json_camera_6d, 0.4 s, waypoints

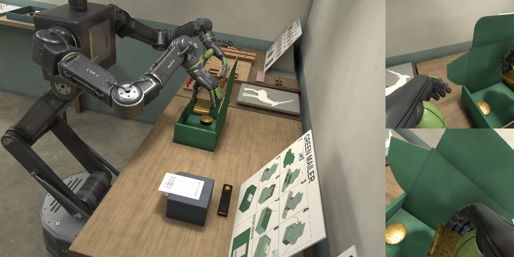R 49 -99 1171, -9 84 54, 96 22 -17, 53, tips 14 6 124, 21 73 125, 4 75 125, -12 77 121, -27 88 110. L 83 -242 1351, -30 95 -3, -93 -28 25, 80, tips 15 1 124, 21 -94 125, 4 -94 125, -12 -94 122, -27 -96 107. Base. Camera 1507, 10 -84 -54
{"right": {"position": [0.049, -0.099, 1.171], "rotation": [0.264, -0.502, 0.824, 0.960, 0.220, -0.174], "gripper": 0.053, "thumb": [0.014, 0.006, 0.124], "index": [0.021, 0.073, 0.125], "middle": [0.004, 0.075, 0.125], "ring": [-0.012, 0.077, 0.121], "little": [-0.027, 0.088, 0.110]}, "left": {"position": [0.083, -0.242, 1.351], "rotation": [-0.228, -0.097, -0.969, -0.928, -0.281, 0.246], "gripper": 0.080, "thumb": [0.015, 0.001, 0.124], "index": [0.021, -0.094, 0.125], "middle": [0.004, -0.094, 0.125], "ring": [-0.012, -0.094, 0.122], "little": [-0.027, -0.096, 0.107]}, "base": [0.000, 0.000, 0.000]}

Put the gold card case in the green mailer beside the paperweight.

{"right": {"position": [0.048, -0.049, 1.221], "rotation": [0.263, -0.506, 0.822, 0.961, 0.217, -0.175], "gripper": 0.038, "thumb": [0.014, 0.035, 0.120], "index": [0.020, 0.059, 0.122], "middle": [0.004, 0.067, 0.123], "ring": [-0.012, 0.073, 0.121], "little": [-0.028, 0.089, 0.110]}, "left": {"position": [0.082, -0.241, 1.350], "rotation": [-0.228, -0.096, -0.969, -0.927, -0.281, 0.246], "gripper": 0.080, "thumb": [0.015, 0.001, 0.124], "index": [0.021, -0.094, 0.125], "middle": [0.004, -0.094, 0.125], "ring": [-0.012, -0.094, 0.122], "little": [-0.027, -0.095, 0.106]}, "base": [0.000, 0.000, 0.000]}
